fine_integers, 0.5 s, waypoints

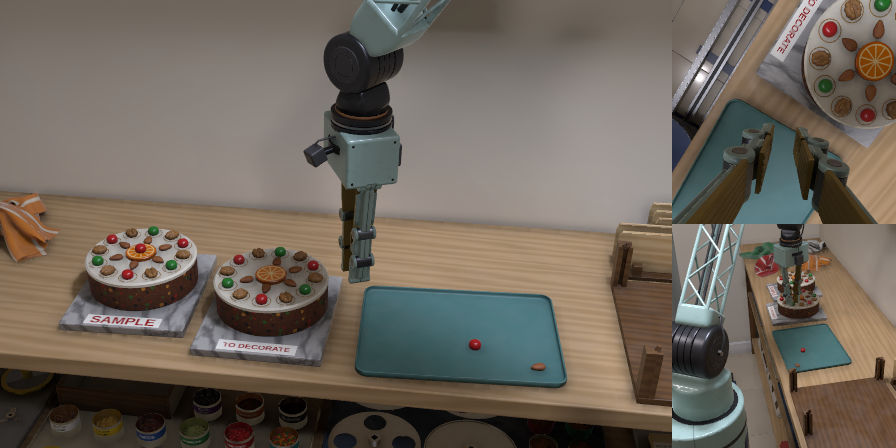R 424 638 148, 1 3 -100, 91 42 2, 26. Camera -780 504 883, 87 12 -48, 14 -99 0
42404,63794,14793,-16859,-26455,-438,2625

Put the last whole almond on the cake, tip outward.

39219,44415,10742,-17872,-25881,-30,2624
